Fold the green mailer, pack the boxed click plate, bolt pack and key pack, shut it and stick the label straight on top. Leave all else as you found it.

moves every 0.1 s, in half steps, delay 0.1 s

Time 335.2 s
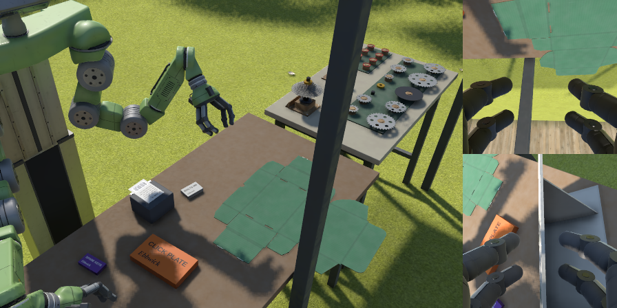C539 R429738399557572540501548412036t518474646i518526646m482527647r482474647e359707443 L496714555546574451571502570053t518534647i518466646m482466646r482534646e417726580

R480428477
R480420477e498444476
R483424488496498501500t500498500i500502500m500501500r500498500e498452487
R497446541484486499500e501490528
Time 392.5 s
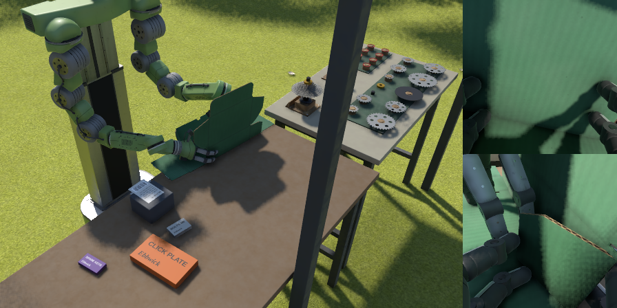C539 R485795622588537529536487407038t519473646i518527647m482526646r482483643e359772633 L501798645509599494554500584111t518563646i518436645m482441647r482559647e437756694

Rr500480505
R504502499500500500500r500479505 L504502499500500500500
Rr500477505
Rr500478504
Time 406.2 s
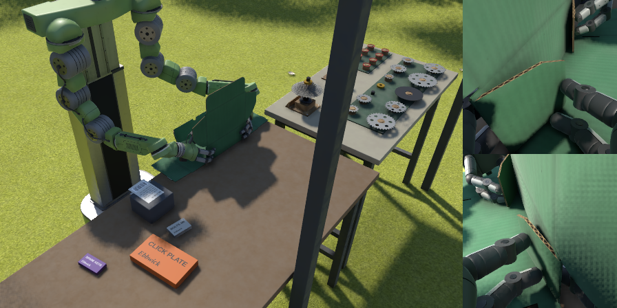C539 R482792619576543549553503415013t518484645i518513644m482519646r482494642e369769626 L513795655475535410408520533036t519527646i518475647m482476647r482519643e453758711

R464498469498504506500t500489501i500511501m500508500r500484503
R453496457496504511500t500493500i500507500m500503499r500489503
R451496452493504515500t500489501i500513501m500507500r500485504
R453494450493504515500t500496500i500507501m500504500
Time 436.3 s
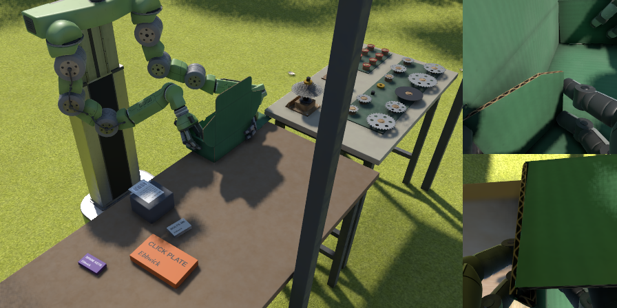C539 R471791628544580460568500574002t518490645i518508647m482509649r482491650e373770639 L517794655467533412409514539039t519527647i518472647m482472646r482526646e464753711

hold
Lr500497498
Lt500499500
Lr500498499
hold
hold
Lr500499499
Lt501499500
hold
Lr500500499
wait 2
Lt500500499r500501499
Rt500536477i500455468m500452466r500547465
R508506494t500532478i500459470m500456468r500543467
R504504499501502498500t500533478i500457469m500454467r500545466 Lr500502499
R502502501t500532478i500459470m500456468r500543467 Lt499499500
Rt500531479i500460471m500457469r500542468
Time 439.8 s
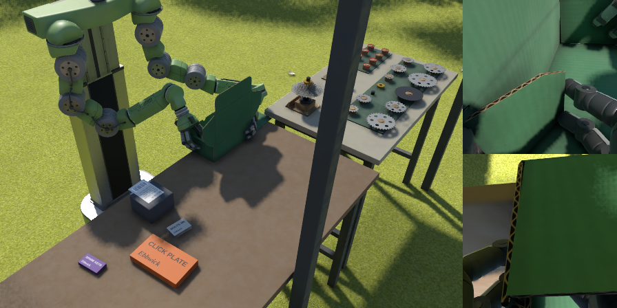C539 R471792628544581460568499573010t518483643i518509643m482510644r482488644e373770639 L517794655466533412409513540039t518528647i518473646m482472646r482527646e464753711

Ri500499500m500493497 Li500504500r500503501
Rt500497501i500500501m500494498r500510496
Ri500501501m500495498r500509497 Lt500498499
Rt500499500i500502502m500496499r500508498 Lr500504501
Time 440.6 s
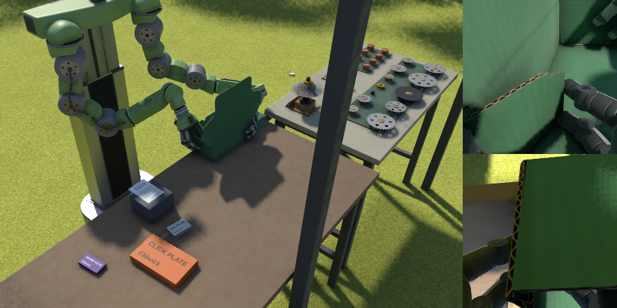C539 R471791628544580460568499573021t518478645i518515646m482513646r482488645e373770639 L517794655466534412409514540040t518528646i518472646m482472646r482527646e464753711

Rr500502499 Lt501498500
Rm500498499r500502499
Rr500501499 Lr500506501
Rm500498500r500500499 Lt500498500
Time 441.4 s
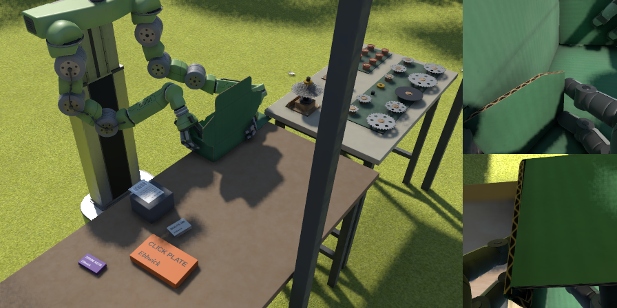C539 R471791628544580460568499573024t518478645i518518647m482516646r482486646e373770640 L517794655466533412409514540040t519528647i518472646m482472646r482527646e464753711

Rm500499500r500497501
Rm500499500 Li500506500
hold
Rm500500499
Rm500500499 Lr500508501
Ri500499500m500500499 Lt500498500
Rm500500501
Rm500500501
hold
Ri500498500 Li500505500r500508502
hold
Lt500498499
hold
hold
Lr500509501
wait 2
Li500506499
Ri500497499 Lr500509502
hold
Lr500510502
hold
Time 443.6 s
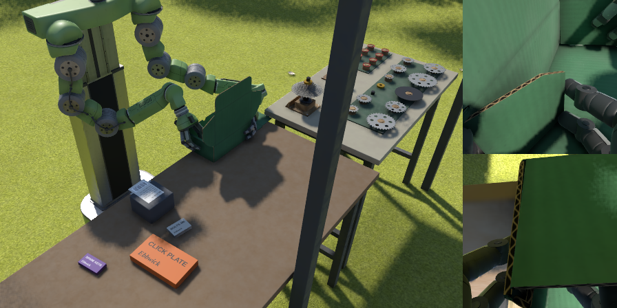C539 R471791628544580460568499573024t518478645i518518647m482517647r482483646e373770640 L517794655467533412409514540039t518528647i518473646m482472646r482527646e464753711

Li500504500
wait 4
Li500504500r500511502
hold
Lt501498500
Li500504500
hold
hold
Li500504500
Lt499498499r500512502
hold
R506502496500498500500
R510502491498496499500
R513502486498494499500
R515504486498494499500
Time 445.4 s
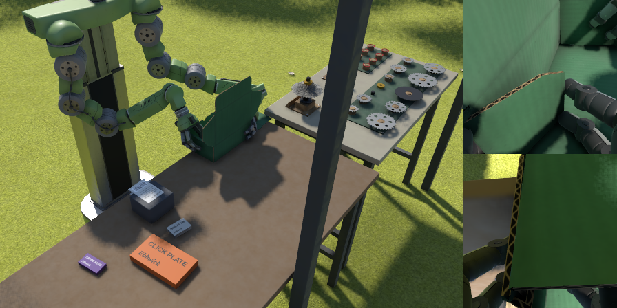C539 R472791627545580460567499574024t518478645i518518647m482517647r482483646e373770639 L517794655467534412409514540040t518528646i518472647m482472646r482527646e464753711

R515504488498494499500 Lt500498500
R513502487498494499500
R510502491498496499500
Lr500513502
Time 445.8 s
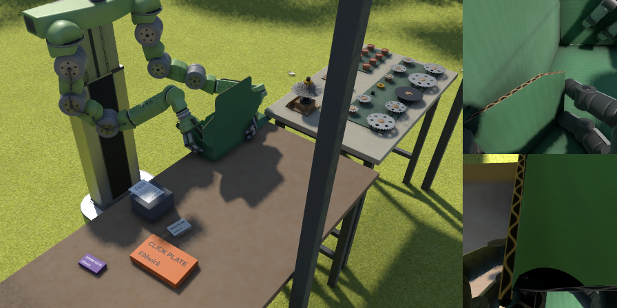C539 R475792625547579461564500577024t518478645i518518647m482517647r482483646e374770639 L517794655467534412409514540040t518528647i518472647m482472646r482527646e464753711

hold
Rt500509499i500487498m500490499r500510499
Rt500506499i500490498m500494499r500506499 Li500504499
Rt500501500i500494499m500499500r500501500
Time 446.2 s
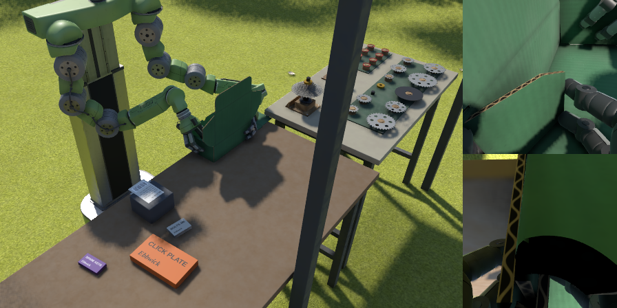C539 R475792625548579461564500577015t518482645i518514646m482513647r482486646e374770639 L517794655467534412409514540040t518528647i518472647m482472646r482527646e464753711

Rt500497500i500498499m500503500
R501500498i500499499
Ri500499499 Li500503500
Ri500499499 Lr500514502
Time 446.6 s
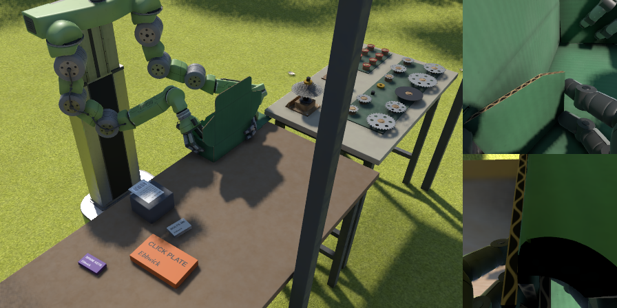C539 R475792625548579461564500577016t518481645i518513646m482514647r482486646e374770639 L517794655467534412409514540039t518528647i518473646m482472646r482527646e464753711

Ri500499499
Ri500499499
Lt500498499
hold
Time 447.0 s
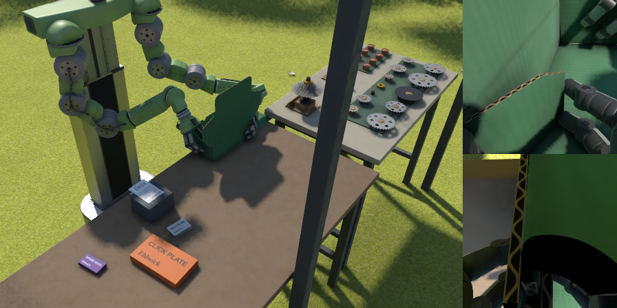C539 R475792625548579461564500577018t518481644i518515646m482514647r482486646e374770639 L517794655467534412409514540040t518528647i518473646m482472646r482527646e464753711

Ri500498499
Li500503500
Li500503501
Lr500515502
hold
Li500504500
hold
hold
hold
Li500505499
Lt500497500
Li500505499
Ri500497499
hold
Li500504500r500516502
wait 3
Li500504500
Lt500498499
hold
Li500504500
hold
Lt500498500
hold
Lr500517502
hold
Ri500496500
hold
hold
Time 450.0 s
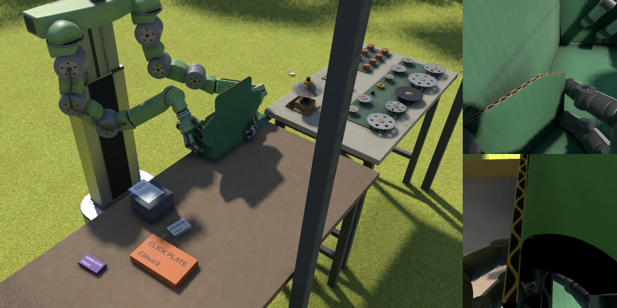C539 R475792625548579461564500577018t518481644i518515647m482514647r482486646e374770639 L517794655467534412409514540040t518528647i518472647m482472646r482528646e464753711

Ri500497499
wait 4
Ri500498498
Lt500498499
hold
hold
Rt500509499i500487498m500490499r500510499
Rt500504499i500491498m500495499r500505499
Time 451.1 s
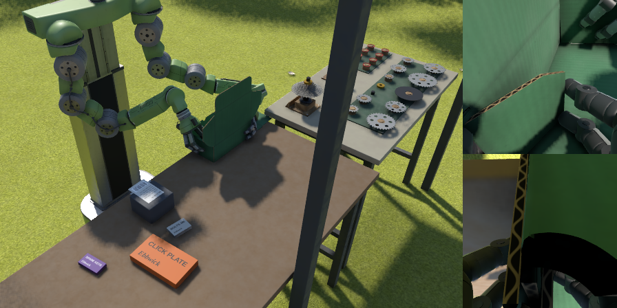C539 R475792625548579461564500577018t518481644i518515646m482514647r482486646e374770639 L517794655467534412409514540040t518528646i518472647m482472646r482528646e464753711

Rt500501500i500494499m500498500r500501500
Rt500497500m500501499r500500499 Lr500518503
Lt500497500
Rt500499500
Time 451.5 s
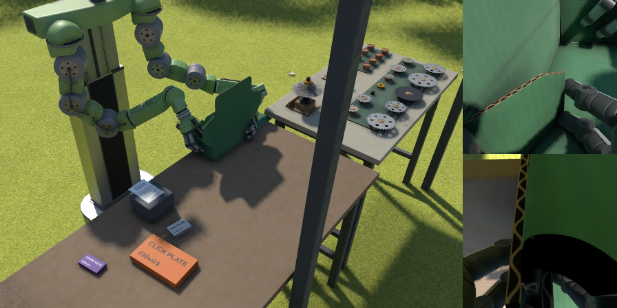C539 R475792625548579461564500577010t518484644i518510646m482511646r482487646e374770639 L517794655467534412409514540040t518528646i518472647m482472646r482528647e464753711

Ri500498498r500502499 Lr500518502
hold
Ri500499499
Rr500502499
Rr500503499 Lt500498499
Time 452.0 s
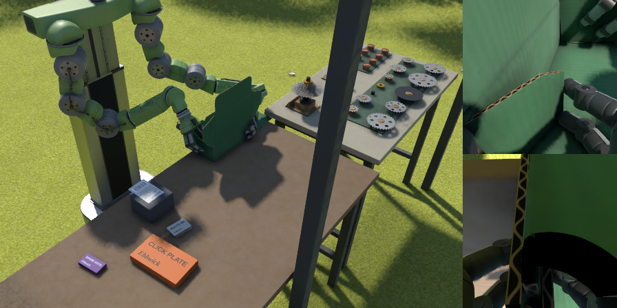C539 R475792625548579461564500577012t518484644i518511645m482512646r482487646e374770639 L517794655466534412409514540039t519528647i518473647m482472646r482528647e464753711

Ri500499499
Li500503500
hold
Ri500499500
hold
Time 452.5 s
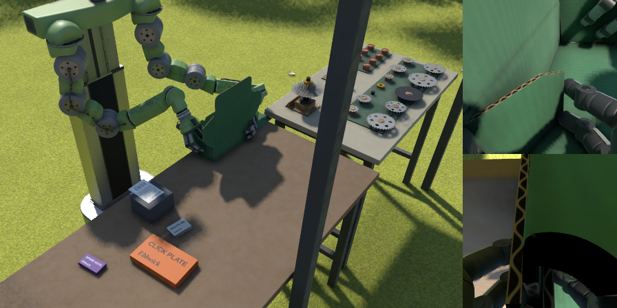C539 R475792625548579461564500577013t518484644i518512645m482512646r482488646e374770639 L517794655466534412409514540040t519528647i518472647m482472646r482528647e464753710

Rr500503499
Rm500499500
hold
Rr500504498 Lt499498499
hold
Ri500497499
Ri500497500r500504499 Li500503499r500519501
hold
Rm500498500
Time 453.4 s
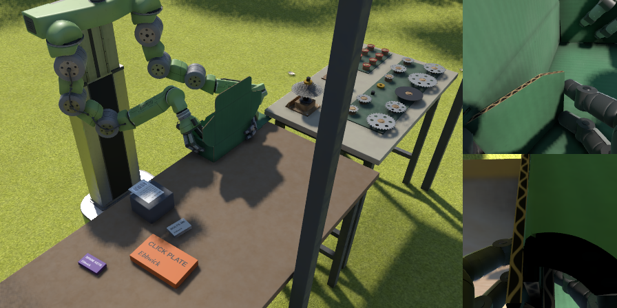C539 R475792625548579461564500577013t518484644i518512646m482512646r482488646e374770639 L517794655466534412409514540040t518528646i518472647m482472646r482528647e464753710

Lt501498500
Ri500498499
Li500502500
Lt500498500i500502501
hold
Ri500499499
Lr500518502
Rr500505498 Li500504500
Rm500499499
hold
Li500505499
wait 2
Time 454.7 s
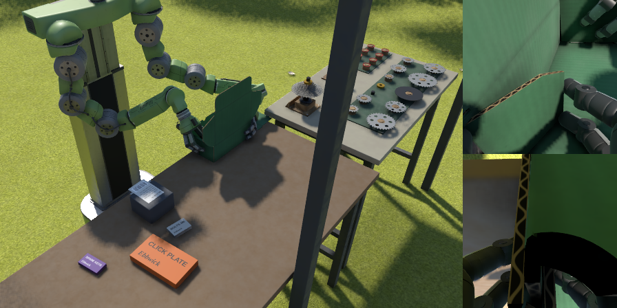C539 R475792625548579461564500577012t518484644i518512646m482512646r482488646e374770639 L517794655467534412409514540040t519528647i518472646m482472646r482528646e464753710

Ri500499500 Li500504500r500518503
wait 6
Li500503500
Lt499499499
hold
hold
Lt500498499
Rt500508499i500489498m500489498r500514496
Rt500503500i500493499m500493499r500510497
Rt500501500i500495499r500509497
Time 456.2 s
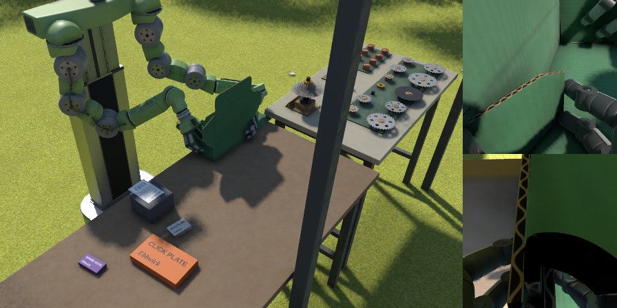C539 R475792625548579461564500577007t518487644i518510646m482510646r482489646e374770639 L517794655466534412410514540040t518528646i518472647m482472646r482528647e464753710

R501502498t500498500 Lr500519502
Ri500496498r500510496 Lt501498500
hold
Rm500494497r500511495
Ri500495497
Rr500511495 Lt500498500i500503500
Rr500511495
hold
Rm500493497r500512495
Lt499498500
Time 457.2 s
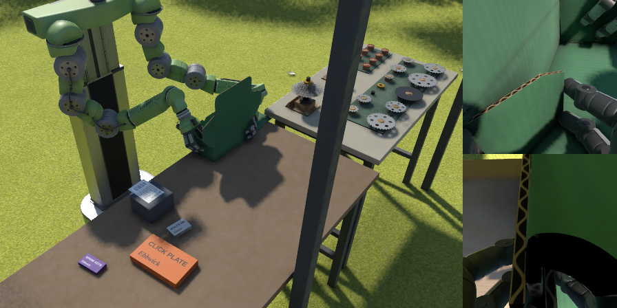C539 R475792625548579461564500577009t518486644i518510646m482510646r482490646e374770639 L517794655466534412410514540040t518528647i518472647m482472646r482528647e464753710

Ri500494498
Rm500492497
Rr500513494
Lt500498499
Ri500493497m500492496
Rm500491496
hold
Rr500514494
hold
Ri500493497m500490496r500514493
hold
Ri500492497r500515493
hold
hold
Rm500489496
hold
Rr500516493 Lt501499499
Ri500492497
Rm500489495
Lt500498500i500502500
Ri500491497m500488495r500517492
hold
hold
Lt499498500i500503500
Rr500518492
Ri500491496
Rr500518491
hold
Rm500487494r500519491
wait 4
Rr500520490
hold
Li500504499
Rm500486494 Lt501499499
Rt500508499i500482493m500477491r500529487
Rt500503499i500486494m500481492r500525488 Li500503500
Rt500501500m500482492
Rm500482491
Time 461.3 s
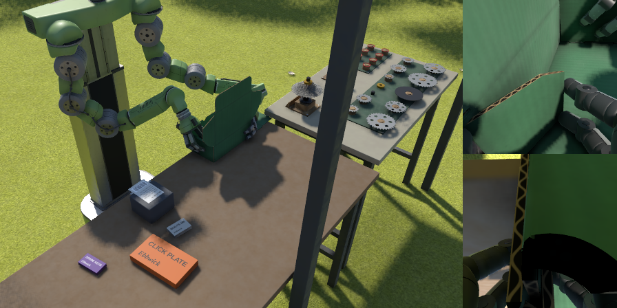C539 R475792625548579461564500577005t518488644i518509646m482509647r482490647e374770639 L517794655467534412410514540039t519528646i518473646m482472646r482528647e464753710

Rm500481491r500526486 Lt499498500i500502501
Ri500486493r500527485
Ri500485493m500480490
Rr500528485 Lr500520502
R501500498499498502500t500501499m500480489r500528484
Ri500484492m500479489r500529483 Li500504499
hold
Rt500502499m500479488r500530482 Li500504499
Ri500483492m500478488
Ri500483491r500530481
Ri500482491m500477488r500531481
Rm500477487
Rt500502500i500482490r500532480
Rm500476487 Li500502500
Ri500481490m500476486r500533479
hold
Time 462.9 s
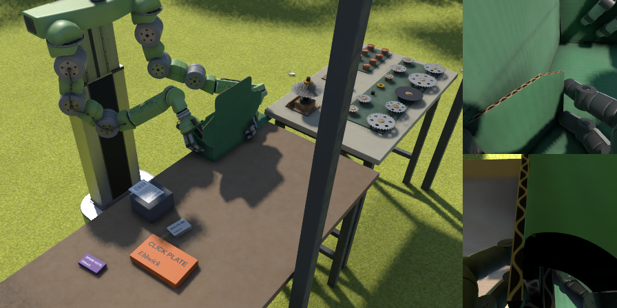C539 R475792625547579461564500577005t518488644i518509646m482509646r482490646e374770639 L517794655467534412410514540040t519528646i518472646m482472646r482528647e464753710

Rm500475486r500533479
Ri500480490r500534478
Ri500480489m500474485r500534477 Lt501498499
Ri500479489 Li500502500
Rr500535476 Li500502501
Rm500473484 Lt500498500
Ri500478489
Ri500478488r500536475
Rm500472483 Lt499498500
Rt500501499
Ri500477488
Rm500471483 Li500504499
Ri500477487m500471482 Lt500498499
Ri500476487 Li500504499
Rm500470481
Lr500520501
hold
Ri500476486m500470481
Ri500475486
Rm500469480 Lr500519502
Rt499502499
Li500502500
Ri500475486m500468480
Ri500474486
Rt500502500
Ri500474485m500468479
R499500497t501503499m500467479
Rt501503499 Li500502501r500519503
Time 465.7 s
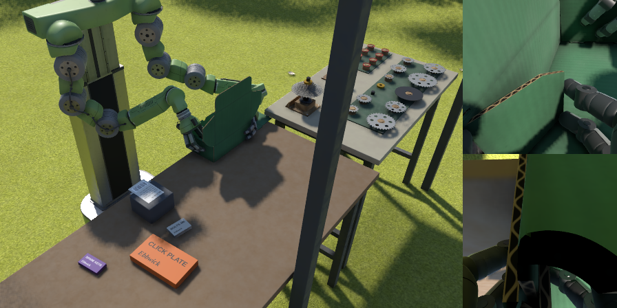C539 R475792625548579461564500577004t518488644i518508646m482508646r482490646e374770639 L517794655467534412409514540041t518528647i518471647m482472646r482528647e463753710

hold
hold
Rm500467478
Ri500473484m500466478
Li500504499r500519502
hold
Li500504499
hold
hold
Lt501498500
Ri500473483
hold
Rt500504498 Lt500498500
Li500502500
Ri500472483
Rm500466477 Lt499499499r500518502
hold
hold
Li500502500
Lt500498500
Ri500472482
Rt500504499
hold
hold
hold
Ri500471482
Li500501500
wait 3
Lt500498499
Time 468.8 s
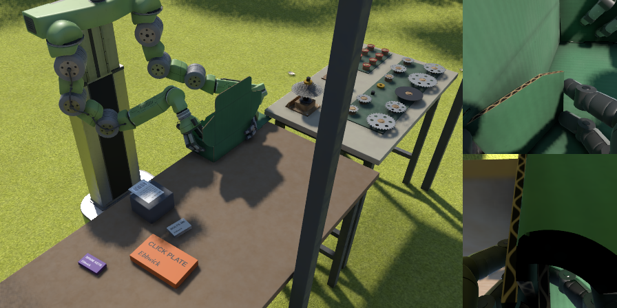C539 R475792625548579461564499577004t518487643i518508645m482507646r482489646e374770639 L517794655466534412410514540040t518528647i518472647m482472646r482528647e464753710

hold
Li500503500
Ri500471481
hold
hold
hold
Lt500498500
Ri500470481
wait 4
Rt500503498
hold
Rm500466476
Ri500470480 Li500504500
hold
hold
Rt500504499
hold
hold
hold
Rm500466477
Li500503501
hold
hold
Rt500505499 Li500504500
Li500504499
Ri500470480
Li500504499
Ri500469480
Rt500504498
Lt501498499
hold
R499506497498498499500
R499514497496498499500 Lt500498499
R496524499494498498500
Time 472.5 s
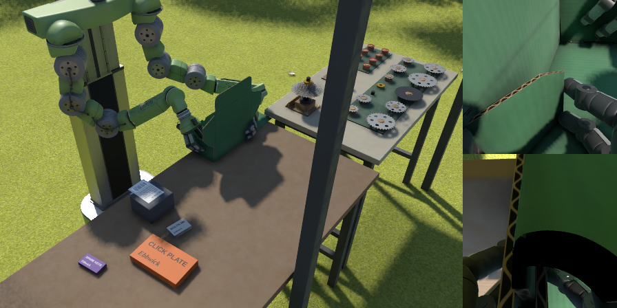C539 R475792625548578461564499577004t518488644i518507645m482507645r482489646e374770639 L517794655466534412410514540040t519528646i518473647m482472646r482528647e464753710

R496532499494498498500 Li500503499
R496540499494498498500t500505498 Lt499498500r500518502
R494548498496498499500t500506498 Li500503500
R494554498496496501500r500538476
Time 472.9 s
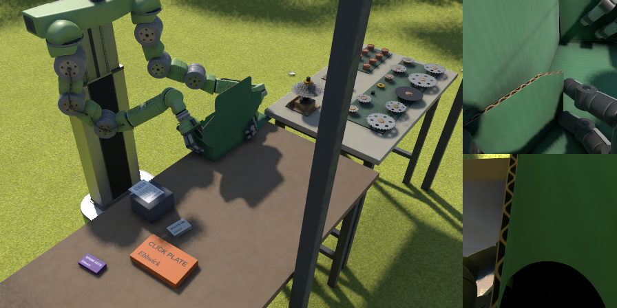C539 R475793625553573457565498576003t518486644i518505643m482506645r482488646e371772639 L517794655466534412410515540040t519527646i518472646m482472646r482527647e464753710

R494562498495496503500i500472484
R492564497t500508497m500468478 Lt500499500
R492564497i500473485
Rt500509497i500474486
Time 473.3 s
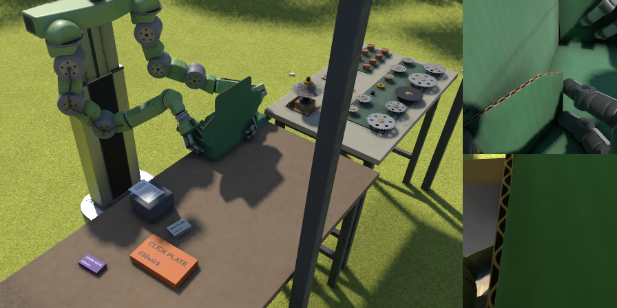C539 R476793625554572457564498577003t518485644i518505643m482505645r482487646e371772639 L517794655466534412410515540041t518527647i518471647m482472646r482527647e464753710

Rm500469479r500539477 Li500505500r500519502
Rt501510496i500474487
Ri500475487
Rt501511496i500475488m500470480
Li500506500
Ri500476488 Lr500520502
Rt501512496i500476489r500539478
Rt501512495i500477489m500470481
Li500507499
Rt501513495i500478489r500538478
Rm500471481 Lt500500499
Ri500478490m500471482
Ri500479490
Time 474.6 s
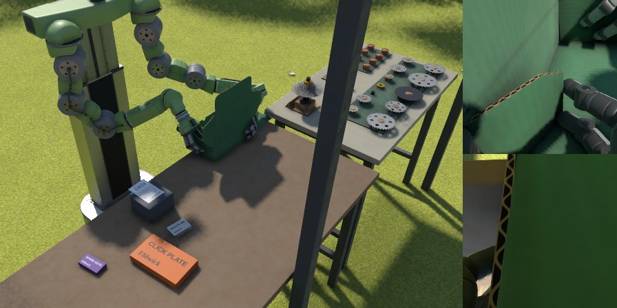C539 R475793625553573457564499577003t518486645i518505644m482505645r482487646e371772639 L517794655466534412410515540040t518528646i518472646m482472646r482527647e464753710

Rt501514494 Lt500499500r500521501
Ri500479490r500538479
Ri500480490 Lt500499501i500506500
Rm500471483
Rt500514494i500481491
Rt500515493m500472483 Lt500499500
hold
Ri500482491
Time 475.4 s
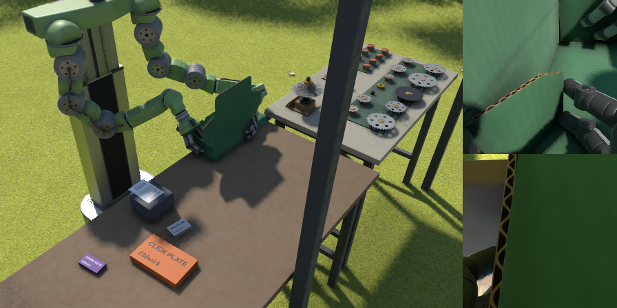C539 R475793625553573457564499577003t518486644i518505645m482506645r482487646e371772639 L517794655466534412410515540040t518528647i518472647m482472646r482528646e464753710

hold
Rm500472484r500537480
Rt501515493i500483492 Lr500521502
Lt500499499
hold
Rt501516493i500483492 Li500505500
Ri500484492m500473484
